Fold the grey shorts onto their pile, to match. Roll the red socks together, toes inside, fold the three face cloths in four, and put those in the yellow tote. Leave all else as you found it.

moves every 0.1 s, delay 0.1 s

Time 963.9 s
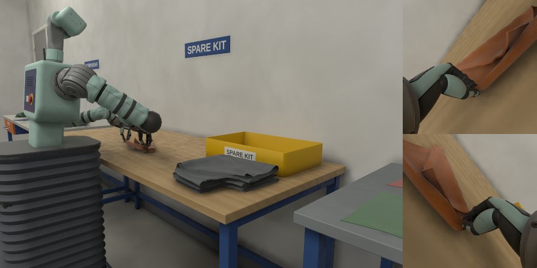C509 R424572627503600504570495571000t513533604i518546606m505545604e446530545 L386573675504600502416505446000t514470606i519458606m506458605e292544663

R500486499500501499500e503493503 L500485500
R500486499e503493503 L500486500500499499500
R500489499501500499500e503496502 L500489499
R500492499t504530484 L500492499
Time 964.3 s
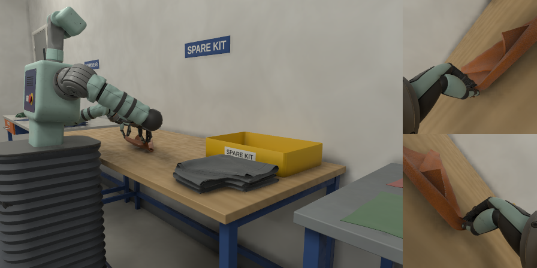C509 R424566627505600504571494570000t513533604i518546606m505545605e447528546 L386566675506600503417506445000t514470606i519458606m506458605e292542665

L500495499501500500500
Rm499490495
hold
Rt504530483
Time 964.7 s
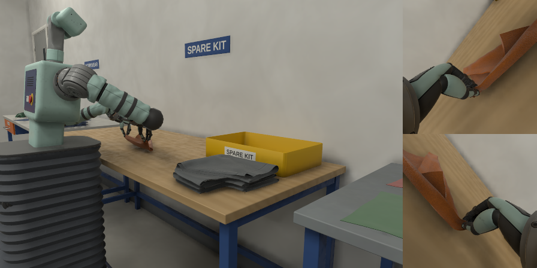C509 R424564627505600505571493570000t513533604i518546606m505545605e448528546 L386565675506600504417507445000t514470606i519458606m506458605e293542665

Ri498476487
R500497498 L500497499
R501491499500501500500 L500491500
R501483500 L501483500500499500500
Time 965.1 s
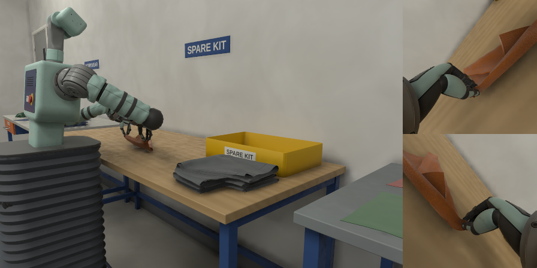C509 R424564627505600505571493570000t513533604i518546606m503544605e448528546 L386564675506600504417507445000t514470606i519458606m506458605e293542665

R502476501500501499500 L502476500
R503471501501501499500 L502471501501499499500
R503469501501501500500 L502468501501498499500
R503469500500502500500 L502468501
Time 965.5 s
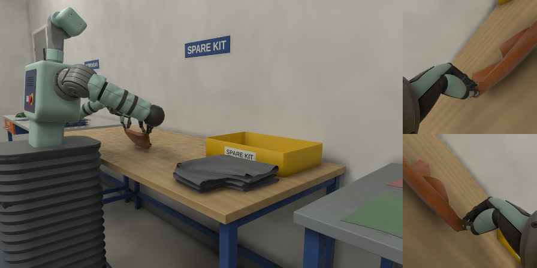C509 R426553628506600506572492569000t513533604i518546606m503544605e449524549 L387553676507600504418508443000t514470606i519458606m506458605e296539669

R503469500500502499500 L503469500501499500500
R504469500501501499500 L504469500501499499500
R505469499501501499500 L505469498500499499500
R506469497 L506469497501499499500
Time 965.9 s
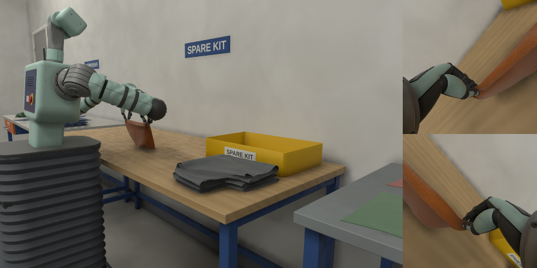C509 R427542629506600506574491567000t513533604i518546606m503544605e451518552 L389542676508600505419509442000t514470606i519458606m506458605e301533675

R507469496501501499500 L506469496501499499500e519484510
R508470495 L507470494501499499500
R509470494501501499500 L508470494501499499500
R509470494501502499500 L508470494
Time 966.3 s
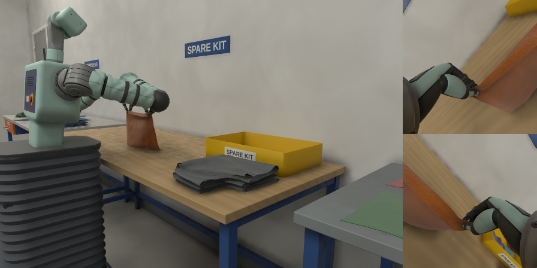C509 R431527628508599508574489566000t512533604i518546606m503544605e454509552 L392528675509599507421511440000t514470606i519458606m506458605e308525680

R509470494 L508470493500499500500
R508470493500501499500 L508470493500498499500e519476508
R508470492500501499500 L508470493501498499500e519476506
R508471492 L508470492e518474506
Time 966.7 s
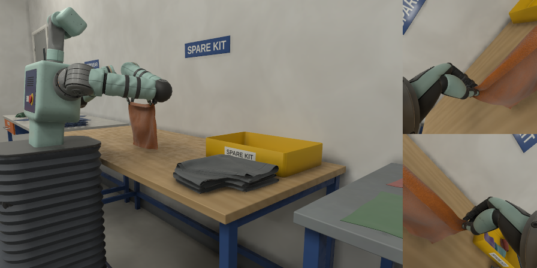C509 R434516626509599508576488564000t512533604i518546606m503544605e457499551 L396517673510599507422512439000t514470606i519458606m506458605e316514684

R508471492501501499500 L508470491501499499500e517473505
R508472492 L507472491e516475503
R507477492 L506477492500499499500e513480501
R504485494 L504484495e509487500
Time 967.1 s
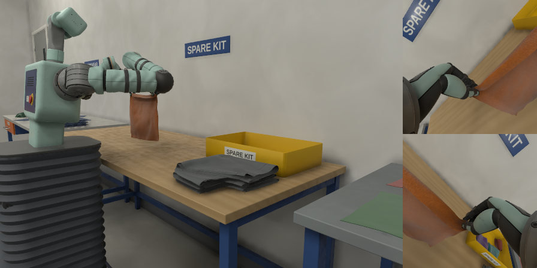C509 R439503622510599509576486563000t512533604i518546606m503544605e459489548 L400503669511599509423514437000t514470606i519458606m506458605e323502687

R501492497 L502491497e505495500
Le503500499
hold
hold
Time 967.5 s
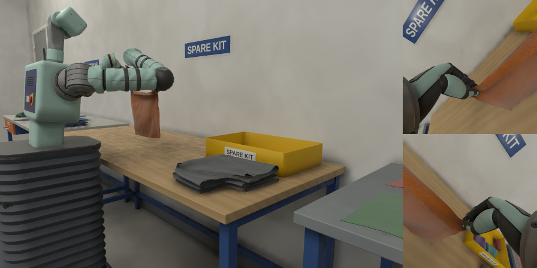C509 R439501622510599509576486563000t512533604i518546606m503544605e459487547 L401501668511599508424514437000t514469606i519458606m506458605e325498687

hold
hold
hold
hold
